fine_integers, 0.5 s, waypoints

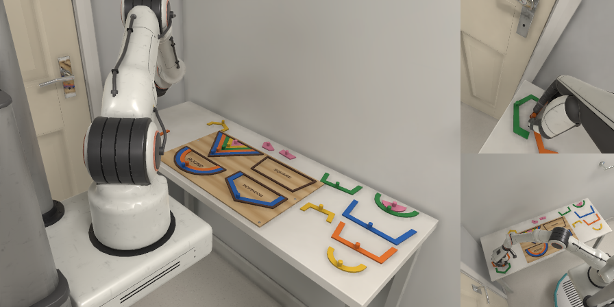R 460 605 26, -14 1 -99, 5 100 0, 6, tips 22 47 177, 22 86 178, 9 62 105, -14 57 94, -31 56 84. Base. Camera -235 -553 690, 62 60 -51, 71 -70 3
45982,60502,2571,-709,-30031,-90,589,2169,4683,17697,2197,8611,17824,913,6191,10539,-1409,5701,9385,-3068,5569,8437,0,0,0

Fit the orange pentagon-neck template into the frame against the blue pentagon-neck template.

45982,60502,2571,-716,-30044,-108,0,2176,5419,17706,2322,7895,17838,911,6216,10490,-1415,5692,9388,-2985,5515,8408,-1,0,-2
